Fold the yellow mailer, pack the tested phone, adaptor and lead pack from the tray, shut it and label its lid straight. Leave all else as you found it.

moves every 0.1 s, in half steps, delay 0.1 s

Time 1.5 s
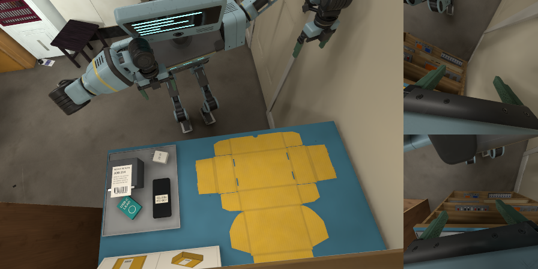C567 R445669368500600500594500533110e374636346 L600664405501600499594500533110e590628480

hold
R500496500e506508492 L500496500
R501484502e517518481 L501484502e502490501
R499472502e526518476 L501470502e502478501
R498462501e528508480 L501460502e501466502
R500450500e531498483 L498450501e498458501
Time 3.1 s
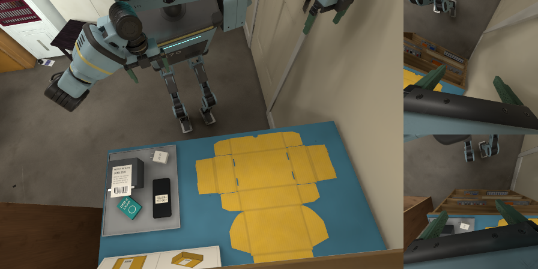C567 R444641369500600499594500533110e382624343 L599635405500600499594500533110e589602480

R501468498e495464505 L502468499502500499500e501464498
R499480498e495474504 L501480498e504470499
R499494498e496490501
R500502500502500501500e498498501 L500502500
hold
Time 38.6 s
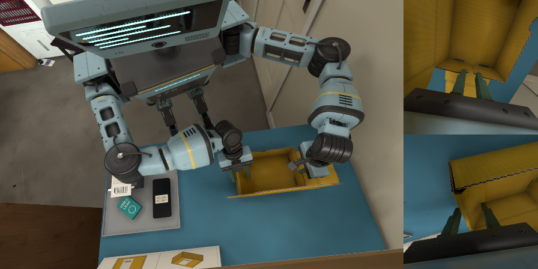C567 R522689281519585451598489518046e439631284 L577684289500600498489502599022e593630364

R498514499499512519480
R495504497499506511500
R489498497500504506474
R486498496
hold
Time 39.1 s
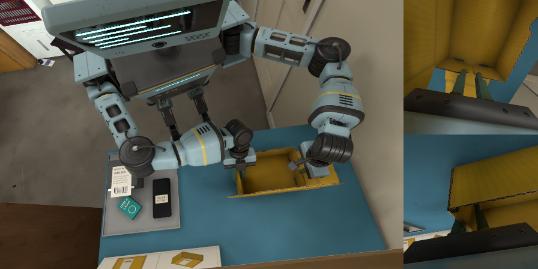C567 R520692282503586448600502509014e446631288 L577684289500600498489502599022e593630364

R498502494
hold
hold
R494508493500504506500
R490514494499506511510
R488522495
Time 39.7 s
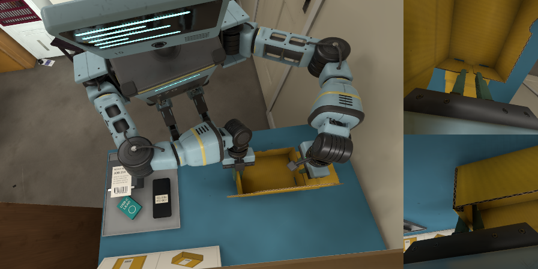C567 R519692282502586448600503509009e445631288 L577684289500600498489502599022e593630364

R495526495 L504522499
R497528497 L504512499
R497530497 L504500499
R497526497 L501480498502500499500
L501462498
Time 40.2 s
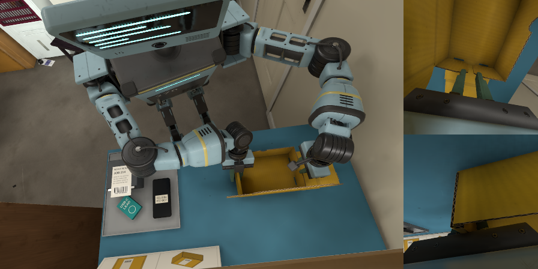C567 R518697282498586448600506507019e447633288 L577683289500600499489501599024e593630364

L501470498
hold
hold
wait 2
R502510493496498499493 L499500498500500500503
R507500494495498497500 L499498496500500500506
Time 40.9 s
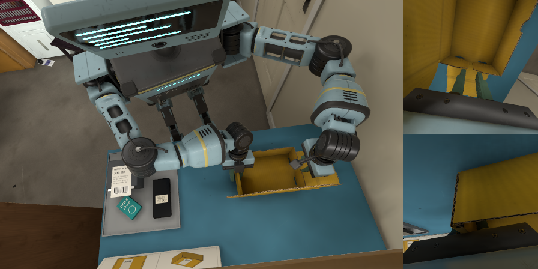C567 R518697282497587450600507507019e447634288 L577678289500600499489501599024e592628364

R507498494495498497494 L501496496500498500500
R500500494495496497495 L502494499500502500493
R472502489498494499500 L505492511500526500500
R438502480496490501500 L508490521500550500500
R424502474497486503500 L507488523502562499493
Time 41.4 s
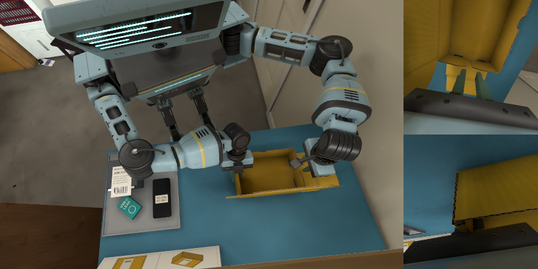C567 R517696281502586450599503510010e443633286 L578677289500600499497501600023e593627365

R422502472499486502497 L507490523502562499500e510494520
R422502472497486503497 L505494524500562500494e511494524
R422502474497486503497 L501498525500562500500
R422504474499486504500 L495502526500562500497
R422504472497486505500 L491508526502562499500
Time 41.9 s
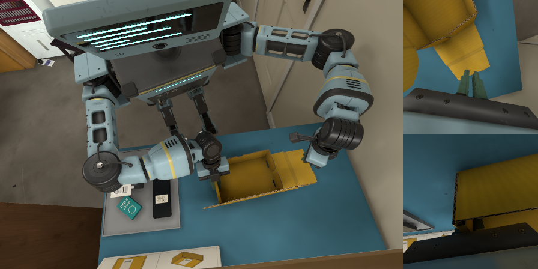C567 R497696274509586450597503522009e420630277 L579674296500600499553501585009e596627371

R422502474497486503500 L486512525502562499497
R427504477497486503500 L482518526502562501500
R454514484 L480520526501562502500e507502519
R481524493 L482518524500558500500e508502521
R493526496497498505500e504510499 L492510515500534500500
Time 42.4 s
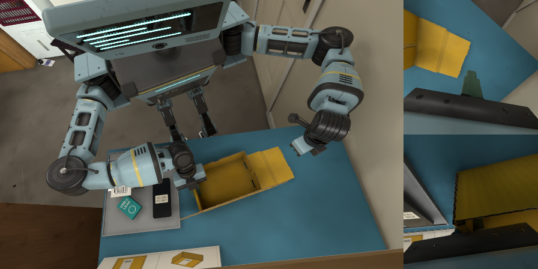C567 R479696268515586451595502532009e399629275 L574678303500600499591500541000e598629376

Re506504500 L497506503
L497500497500502500500
hold
L501506496
L505530482500502500500
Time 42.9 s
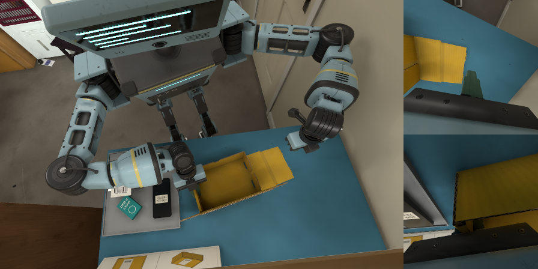C567 R479697268514587452595503532009e399629275 L573679305500600499597500525000e598629378

L508560469500504500500
L506570469502506499500
L504564478
L501554487500502500500
L500546494
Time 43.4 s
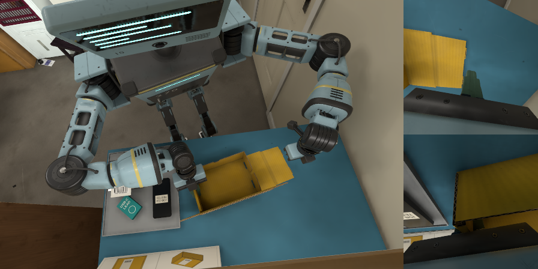C567 R479697268514587452595503532009e399629275 L575693300500600500598500522000e597634373

L499532496
L499522498
L499512498
hold
L499508498500500500500
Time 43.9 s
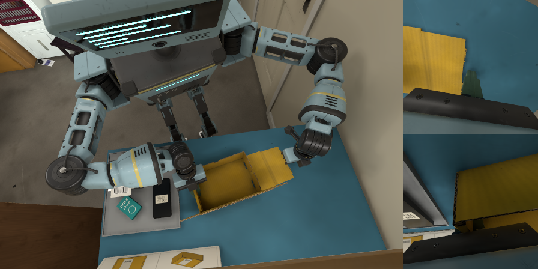C567 R479697268514587452595503532009e400629275 L575700299500600499598500522000e597638372

hold
L498508499
L486506494
L473502491
L473492491
L486482496498500501500
L486474494484500500500
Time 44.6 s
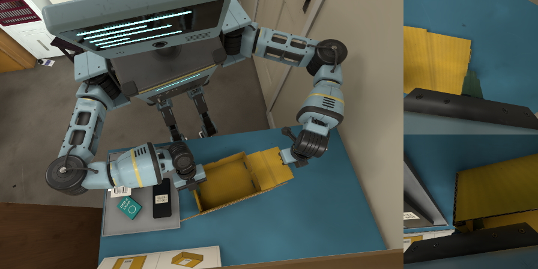C567 R479697268514587452595503532009e399629275 L572700298501600500597499522000e596638371

L484476494469502500500
L484478494464504504500
L484482494463504510500
L484482494466502514500
L482482495472498518500
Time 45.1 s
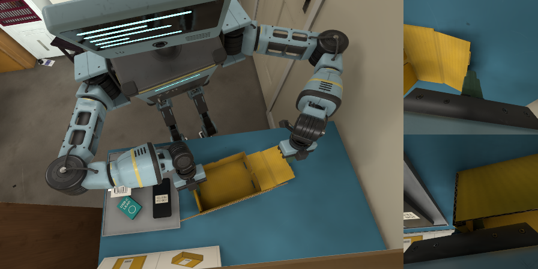C567 R479697268514587452595503532009e399629275 L571694298500597474598506521000e600638382

L475480492478498527500
L468476490486500531500
L459480487489504528500e500498508
L451488483491506521500
L445496480494506514500
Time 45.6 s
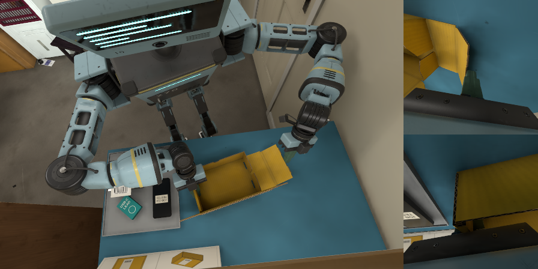C567 R479697268514587452595503532009e399629275 L565688296481588456593530519000e602639391

L445510482497506511500
L465540487498504507500
L488564493497504505500
L499536498499502504500
L501492498499502504520
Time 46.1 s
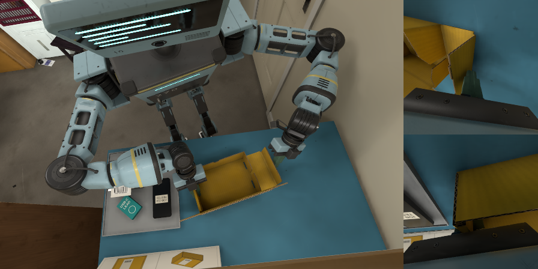C567 R479697268514587452595503532009e400628275 L556694292472584454591539514000e601642388

L497462490497502505500
L492454486495502504540e500484494
L479456479491504505530e499488490
L468462474488506508529e499494488
L456474471488506510500e496498480
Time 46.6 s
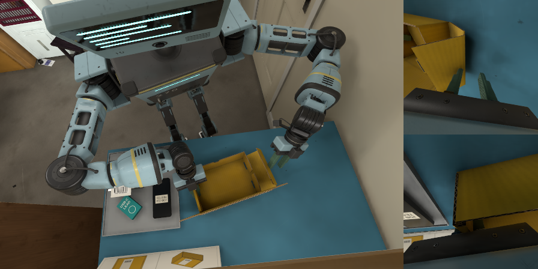C567 R479697268514587452595503532009e399629275 L555687290467581451590543511043e601641388

L450484469491504511503
L449494467491502507500
L451502468490500501500
L454510471492498494500
L460514476496494487497
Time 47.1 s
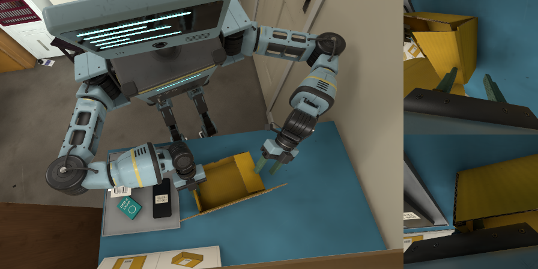C567 R479697268514587452595503532009e399629275 L542681284459573445587550502061e600641381

L465514481500488479500
L467512486503484474500
L475512492504484472500
L484516496506482471495e474480445
L496524501508480471500
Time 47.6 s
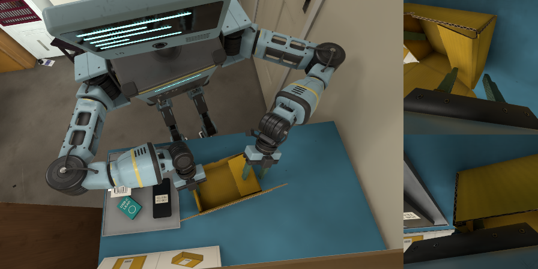C567 R479697268514587452595503532009e399629275 L532684280478579442594534510058e595640368

L505528503510482470493
L512536507510482470500
L514540506510480470493
L509530504509484474500
L504514501507490481493
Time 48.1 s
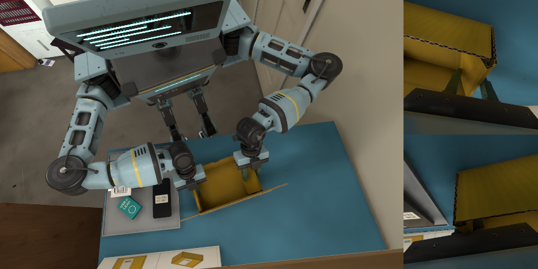C567 R479697268514587452595503532009e399629275 L532691281507585448596509527040e588638356

L508504500503494489500
L511498501502496493493
L511496501
L506496498500500500493
L503498497500500500500
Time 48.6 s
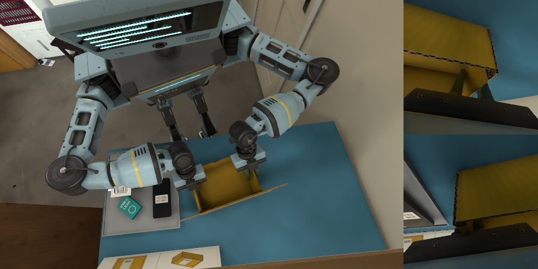C567 R479697268514587452595503532009e399629275 L535693282521585453594496535026e585637352

L504498499500498500493
hold
L506500498499498498495
hold
L505500496501498498496
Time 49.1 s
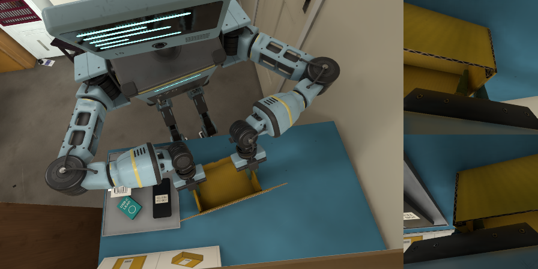C567 R479697268515587452595502532009e399629275 L534693283520586452594497534012e586637352

L505496496
L505494496
L507494496501496496497
L507496496499496496497
R493522498493500506504 L507498496499496496497
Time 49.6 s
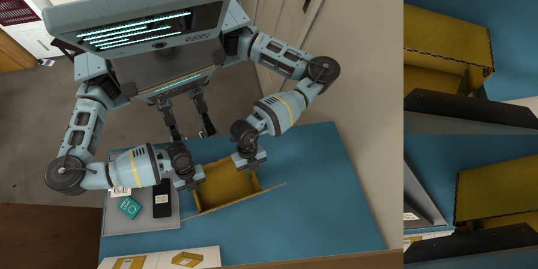C567 R479697268516587452594501533009e398629275 L534692283519586452594497533009e586637353

L507498496501496496497
hold
hold
hold
L510508497500492492500e490494488
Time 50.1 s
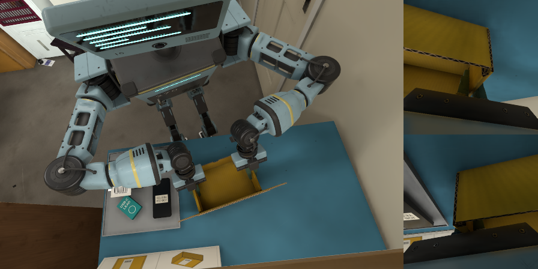C567 R479697268516587452594501533009e398629275 L534692283518586452595498532009e586637353

L514518498501490489509
L514524498
L508526498
L506530500
R493522498 L506534500
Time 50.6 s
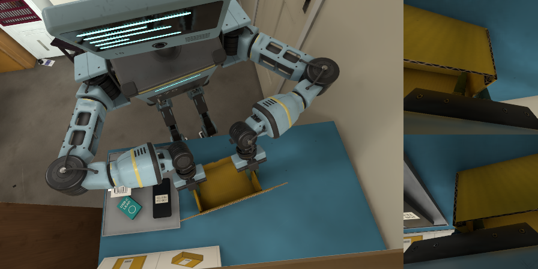C567 R479697268514587452595502532009e399629275 L535695283523585453593494535018e585638352

L504532501
hold
hold
hold
hold
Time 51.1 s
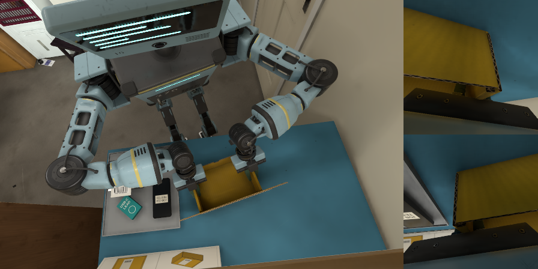C567 R479697268514587452595502532009e399629275 L535697283523586454593494536018e585639351

hold
hold
R496514499495498504515 L503514497499498496506
R498506499495498504523 L499506496499498496514
R500500500 L496502495
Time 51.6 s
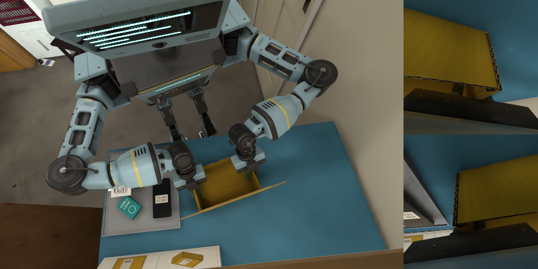C567 R479697268513587452595503532021e400629275 L535697283524586455593493536030e585639351

R503488503498498501500 L495490495498500501500
R501452510508500500500 L491454505508502506500e503470503
R499412517521500502500 L490416515518504514500e507448510
R496394524528500503500 L488396522524504518500e505446511
R491402521528502504518 L492404525524504518500e506454513
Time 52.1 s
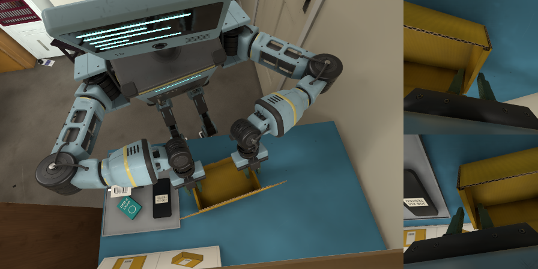C567 R479684271512591461594502533032e398623276 L533684284517591462594497534032e585632352

R463438496528510504500 L520434534e525470537
R434478471528518504535 L552468546e540488559
R420498460528520504500 L565484552498500501500
R420500460528520504524 L565486552
R418498461527520507500 L567486554498500499500
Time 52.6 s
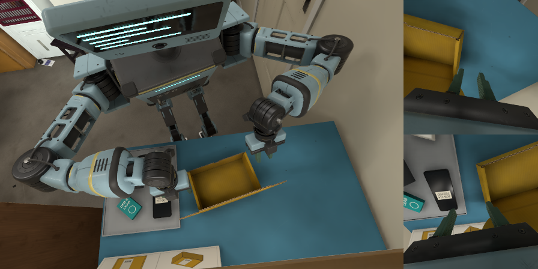C567 R464672266504599486598499520075e386619278 L544671296510594468595500532032e592626364

R423498463525518508500 L562484549
R454500478516512504500 L537492529
L513498509
R499500498
hold
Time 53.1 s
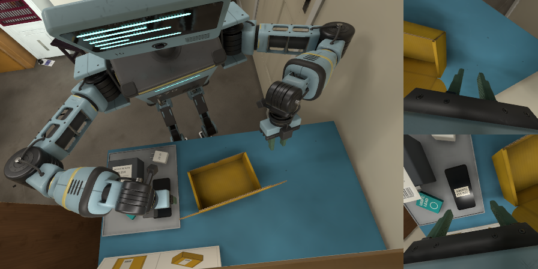C567 R452672260500600500600500509086e377622280 L554668304511594467595500532032e599627379

hold
hold
R500502500
L499500502
hold
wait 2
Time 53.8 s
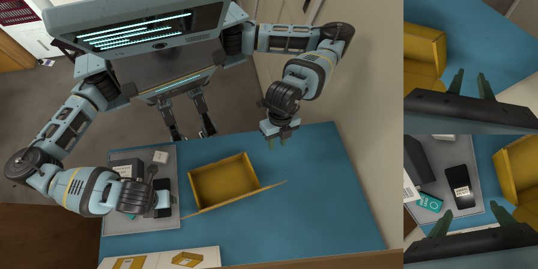C567 R452672260500600500600500509086e377622280 L554668305511594468595500532032e599627379

B496500500
B487500500
B478500500
B480500500
hold
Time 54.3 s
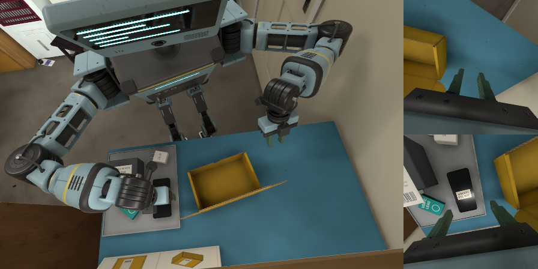C567 R450672264500600500600500509086e375622285 L552668309511594468595500532032e597627383

hold
hold
hold
hold
hold
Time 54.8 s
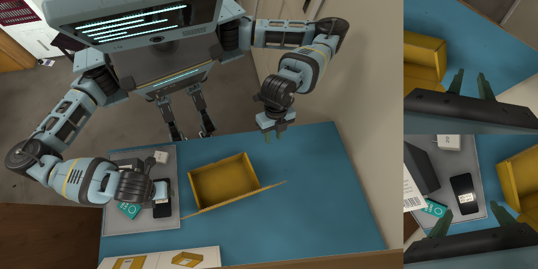C567 R449672266500600500600500509086e375622287 L551668311511594468595500532032e596627385

hold
R493538496
R485574498
R481586499500498500500
R483584499500498500496
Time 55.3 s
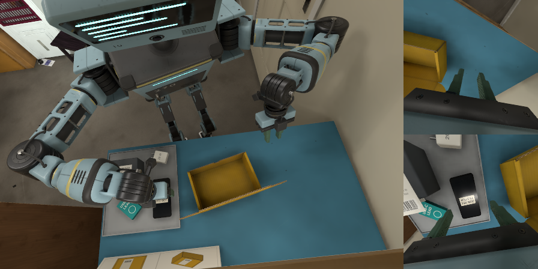C567 R448680266500600500600500509086e373625287 L551668311511594468595500532032e596627386

R489574497
R496556499500500500478e498522499
R500532500e500504500
R500512500e500502500
hold
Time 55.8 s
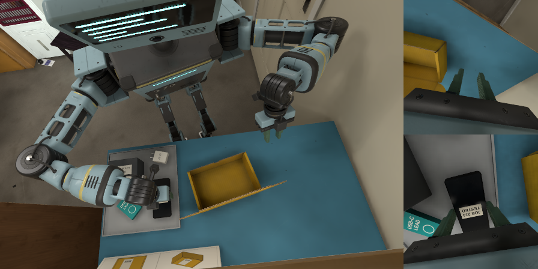C567 R445696266500600500599500510070e371632287 L551668312511594468595500532032e596627386

hold
hold
hold
R500468500
R501424502500502500500
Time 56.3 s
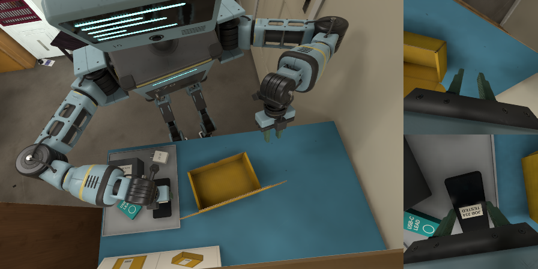C567 R445696266500600500599500510069e371632287 L551668312511594468595500532032e596627386

R505398503500510500500
R507408509500524500500e507454504 Le499500498
R513436511500544500500
R520468511502560499500
R522490512502566499500
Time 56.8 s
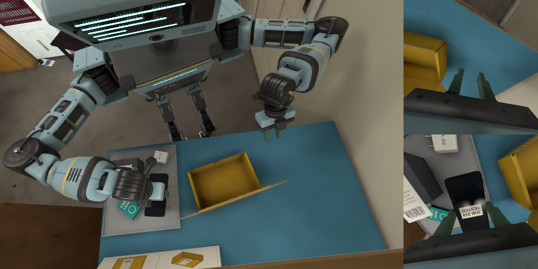C567 R447675267500600500600500491069e372623287 L551668311511594468595500532032e596627386

R521496515500568500500
R523498516500568500500e518488497
R525500516500568500500e520488496
R534502517500570500500e527490494
R547502518502568499500e542488492
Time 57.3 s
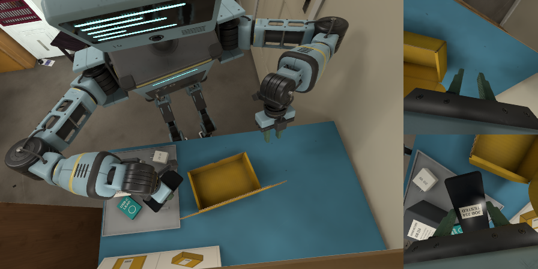C567 R453674271500600500574500433069e377620286 L551668311511594468595500532032e596627386

R569502522502560499500e562484491
R586504524500548500500
R598504522500530500500
R602504521
R604504521499502498500
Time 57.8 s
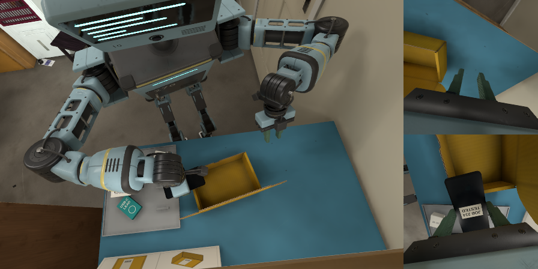C567 R472675277500600501533501406069e396618284 L551668311511594468595500532032e596627386

R601506519
R600508517
R594516515
R564542507
R532568497
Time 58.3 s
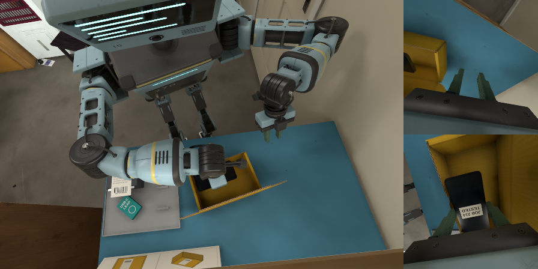C567 R500678283500600501532501405069e423620287 L551668311511594468595500532032e596627386

R512580492e516536500
R504578491
R501562496
R499538498
R498518501
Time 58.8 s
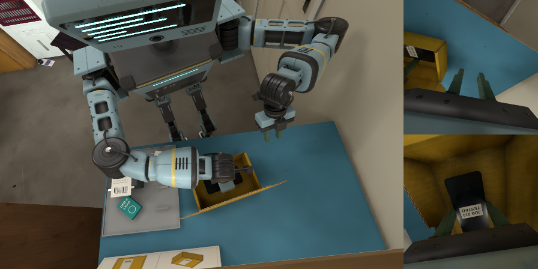C567 R505697282500600500532500405069e428630288 L551668311511594468595500532032e596628385

hold
hold
R498508501501502502510
R498508501501502502509
R498506499
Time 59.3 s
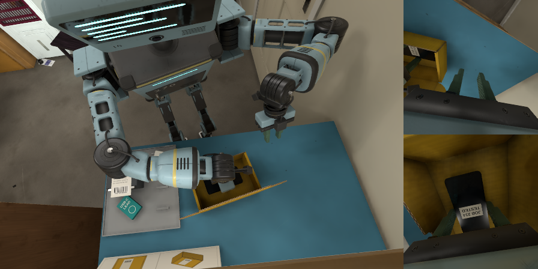C567 R505699282500600500531500405078e429630288 L551668311511594468595500532032e596628386

R499498498
R500494500
R501486502
R501450502
R496412501
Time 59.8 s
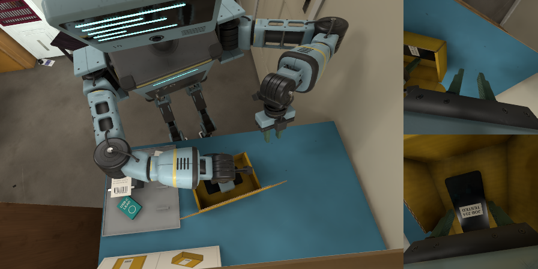C567 R505696282500600500531500405078e429630288 L551668311511594468595500532032e596628386

R480400502
R461416501
R431450492
R405480487
R394496484e396488486
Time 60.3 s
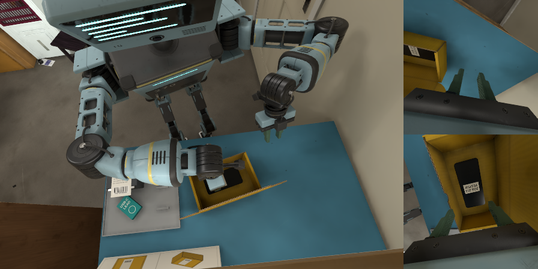C567 R493676281500600500531500405078e419619286 L551668311511594468595500532032e596628386

R394496484
R393496482500504500500
R392498478500512500500
R394498472502522501500
R397496467502532501500
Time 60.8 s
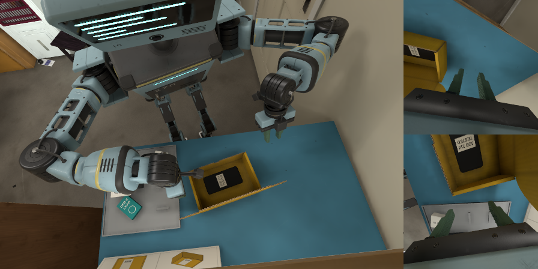C567 R464675275501600500525499403078e389618284 L551668311511594468595500532032e596627386

R402496461501542502500e415500522
R402496455501552502503e422496526
R404496454500556500500
R403496452500558500500
R403496450501558502500
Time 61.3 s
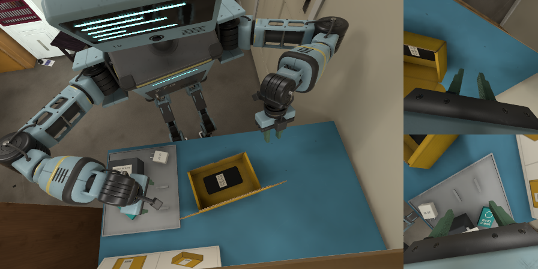C567 R437674264501600500480500402081e366619291 L551668311511594468595500532032e596627386

R408502453501556502500
R430530466500542500500
R459552480500524500500
R483540490501512502500
hold
